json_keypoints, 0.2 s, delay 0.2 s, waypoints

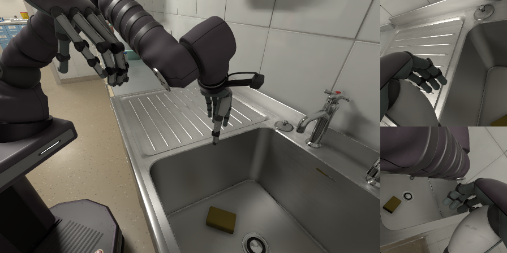R 483 79 1185, 0 0 -100, 100 0 0, 114, tips 15 -24 137, 21 109 141, 4 109 141, -13 110 136, -28 111 118. L 711 238 1000, 3 -8 -100, -2 -100 8, 87, tips 15 9 140, 21 -93 141, 4 -93 140, -12 -94 136, -27 -96 120. Camera 766 -188 1293, -26 79 -56, 95 32 1
{"right": {"points": [483.0, 79.2, 1304.6, 415.6, 79.0, 1184.8, 549.8, 79.1, 1184.5], "thumb": [15.1, -24.4, 137.4], "index": [21.1, 109.2, 140.6], "middle": [3.9, 109.5, 140.5], "ring": [-12.6, 110.0, 135.9], "little": [-28.1, 111.1, 118.2]}, "left": {"points": [707.2, 248.0, 1119.2, 710.4, 185.1, 1003.9, 712.4, 291.6, 995.4], "thumb": [15.0, 8.7, 139.6], "index": [21.2, -93.0, 140.6], "middle": [3.7, -93.1, 140.3], "ring": [-12.0, -93.6, 135.6], "little": [-27.5, -95.5, 120.4]}}

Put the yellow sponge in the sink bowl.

{"right": {"points": [482.7, 79.4, 1304.8, 415.5, 79.4, 1184.8, 549.7, 79.4, 1184.7]}, "left": {"points": [700.8, 250.6, 1128.2, 703.0, 187.9, 1012.5, 704.8, 295.5, 1004.6], "index": [21.1, -93.4, 139.9], "middle": [3.7, -93.2, 140.3], "little": [-27.5, -95.7, 120.4]}}
